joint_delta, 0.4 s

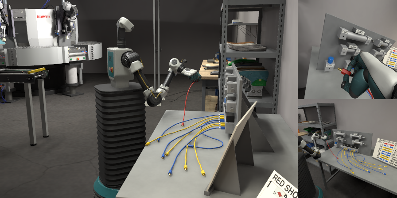R joints 17 25 128 -23 -104 64, 434 -424 247, 43 -20 -88, 29 -89 34, 3, tips 19 34 106, 18 58 107, 7 45 62, -10 43 56, -22 42 51. Torso joints 372. Base. Camera -817 -2355 651, 39 89 -22, 91 -41 -1

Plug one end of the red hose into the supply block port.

R524614507526437554497t501509495i501492497m500499500r500500500l501500500 B500500500
